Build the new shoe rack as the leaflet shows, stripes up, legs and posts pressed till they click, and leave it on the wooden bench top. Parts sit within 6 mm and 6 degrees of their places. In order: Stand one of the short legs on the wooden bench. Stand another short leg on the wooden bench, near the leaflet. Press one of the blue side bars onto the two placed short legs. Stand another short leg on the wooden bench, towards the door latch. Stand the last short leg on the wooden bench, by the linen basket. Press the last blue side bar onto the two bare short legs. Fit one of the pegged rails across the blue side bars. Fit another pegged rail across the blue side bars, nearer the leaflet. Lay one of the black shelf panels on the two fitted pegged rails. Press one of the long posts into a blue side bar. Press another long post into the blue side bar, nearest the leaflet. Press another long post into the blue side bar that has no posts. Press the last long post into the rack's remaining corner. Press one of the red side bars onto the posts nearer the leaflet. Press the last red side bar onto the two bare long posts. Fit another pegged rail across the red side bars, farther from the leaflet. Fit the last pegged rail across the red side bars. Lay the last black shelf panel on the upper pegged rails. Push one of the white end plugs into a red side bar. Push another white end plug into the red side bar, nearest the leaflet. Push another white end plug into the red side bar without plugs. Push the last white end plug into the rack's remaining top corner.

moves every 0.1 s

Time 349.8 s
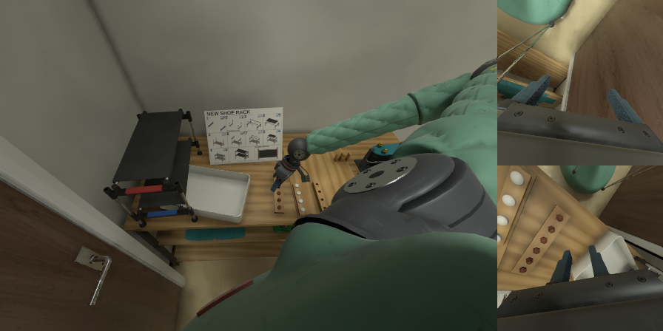C550 R532679365469594484442468425033e649554358 L425743205475587542410495456110e447623080 E462550

R549524483509491486500
R549523484508491486500
R546521485508492487500
R542520486508493488500
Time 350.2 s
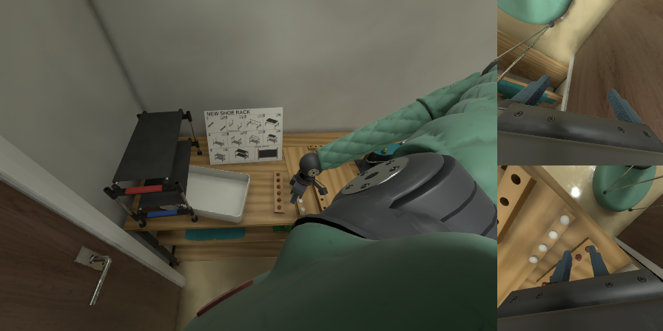C550 R554690358490599494449489415033e651550356 L425743205475587542410495456110e447623080 E462550

R532515490506494491500
R521509493504496494500
R510503496
hold
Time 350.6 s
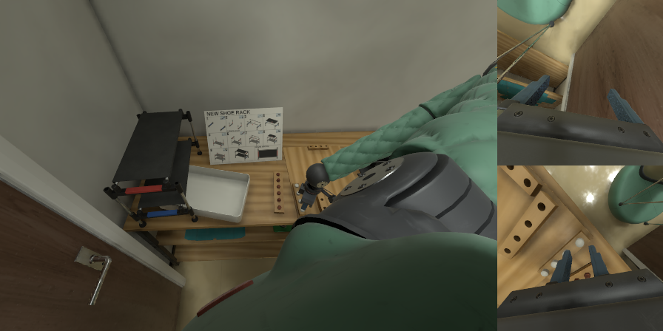C550 R564695355499600500454500411033e651550355 L425743205474587542410495456110e447623080 E462550

R500499499
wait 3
R499499500
R498499500
R499499500
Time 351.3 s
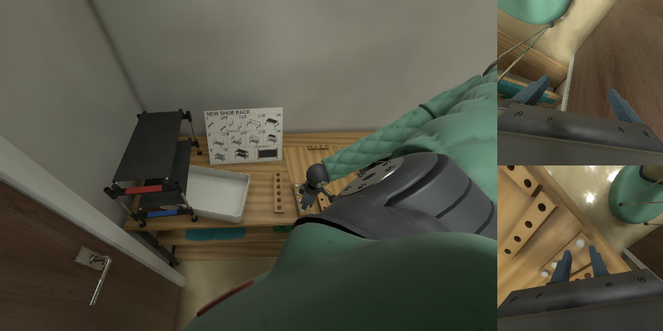C550 R564695355500600500454500411033e651550355 L425743205475587542410495456110e447623080 E462550

hold
hold
R499499499
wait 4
R499507499
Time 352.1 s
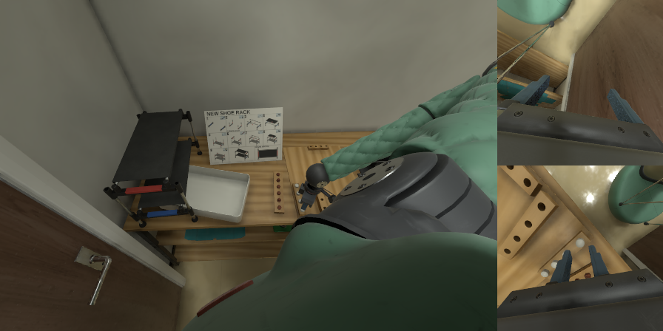C550 R564696355500600500454500411033e651550355 L425743205475587542410495456110e447623080 E462550

R499515499
R500520499
R500521499501500499500
R500517499
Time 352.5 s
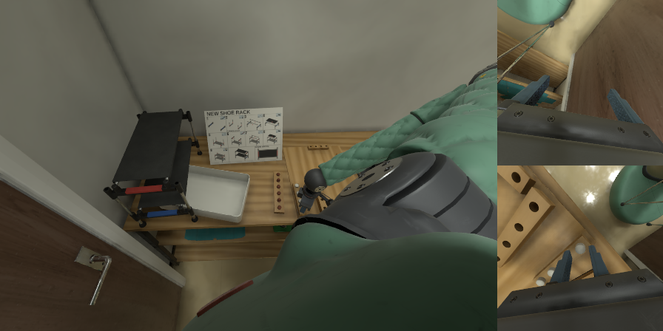C550 R564704355500600500454500411033e649557357 L425743205475587542410495456110e447623080 E462550

R499512499
R499506500
R499501499
hold
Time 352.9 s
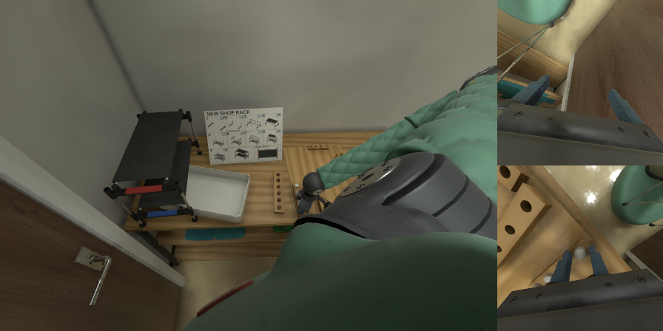C550 R564708355500600500454501411033e648561358 L425743205475587542410495456110e447623080 E462550

hold
R500499499500500500467
hold
hold
hold
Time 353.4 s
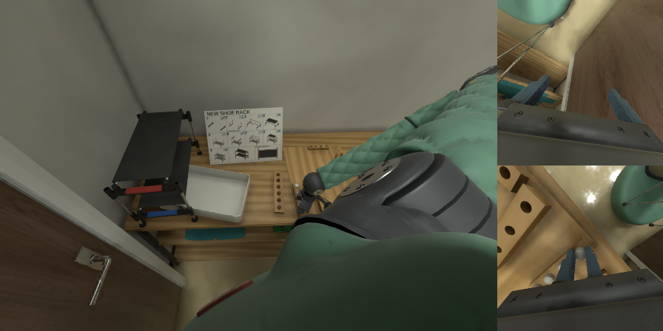C550 R564708355500600500454500411019e648561358 L425743205475587542410495456110e447623080 E462550

hold
R499498499
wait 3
R500489500
R500478500
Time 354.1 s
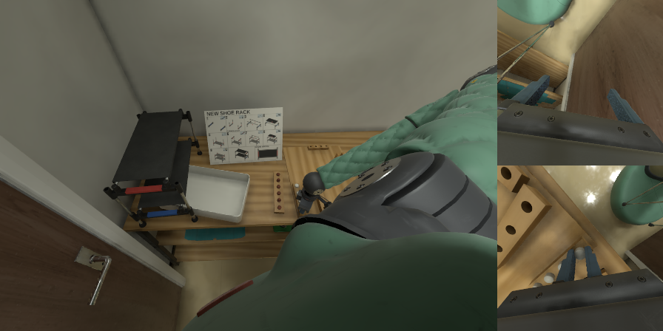C550 R564706355500600500454500411019e649559358 L425743205475587542410495456110e447623080 E462550

R499470499
R498467499
R493472502
R485478506
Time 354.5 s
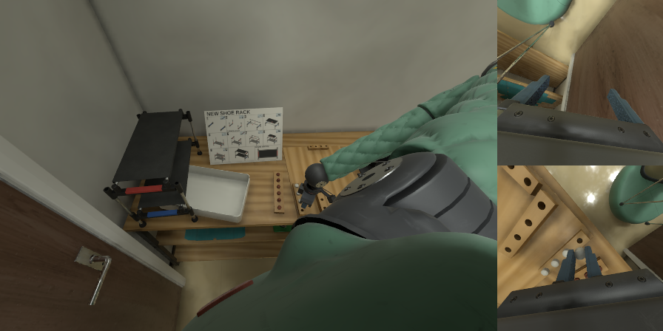C550 R562694356500600501454501411019e651550356 L425743205475587542410495456110e447623080 E462550

R473480512500499500500
R463479517
R457477519
R455476520
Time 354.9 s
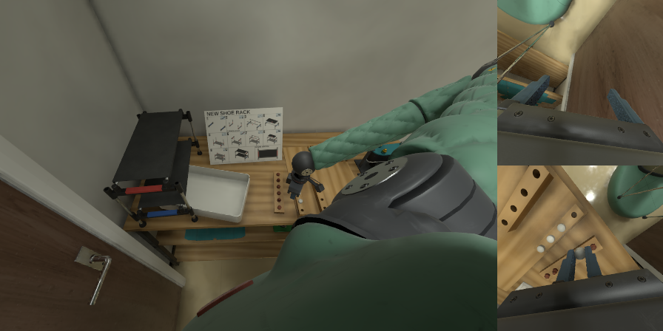C550 R548685362500600500454500411019e648556358 L425743205474587542410495456110e447623080 E462550

R455477520
R454477520500499500500
R455478520e481525518
R456478520e476523520
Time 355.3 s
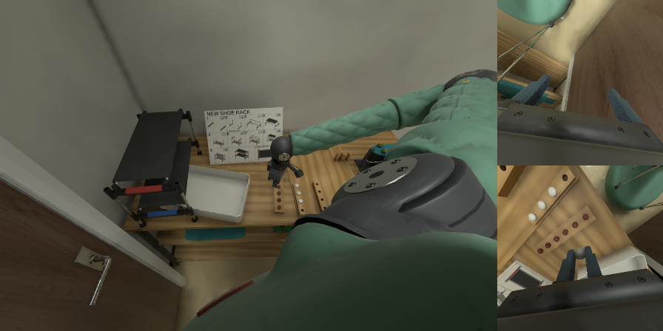C550 R529676371500600500455500411019e642567364 L425743205475587542410495456110e447623080 E462550

R452475522
R454477520
R456478519
R456477519500499500500
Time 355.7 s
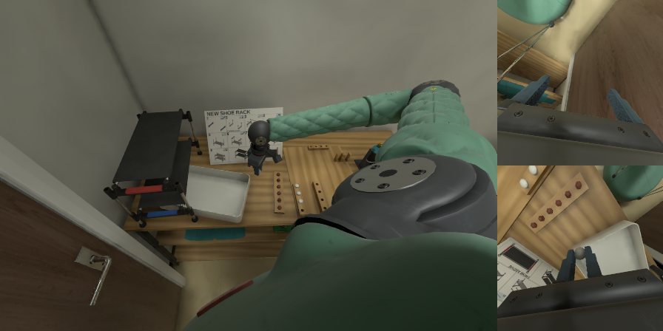C550 R509666381500600500455500411019e629578374 L425743205475587542410495456110e448623080 E462550

R455477519
R455477519
R456478519
R456477519
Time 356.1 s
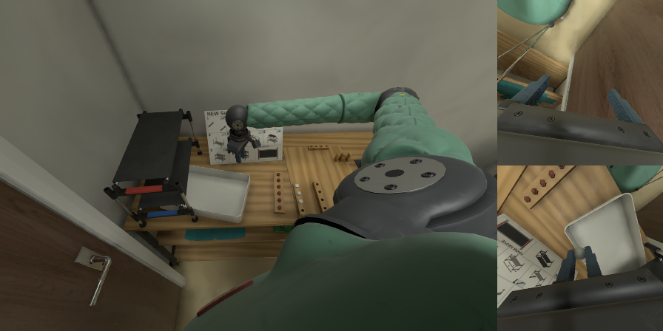C550 R489656390501600499456500410019e613588382 L425743205475587542410495456110e448623080 E462550

R455476520501499500500e458511520
R456477519e457508519
R455477519e455508518
R456477519
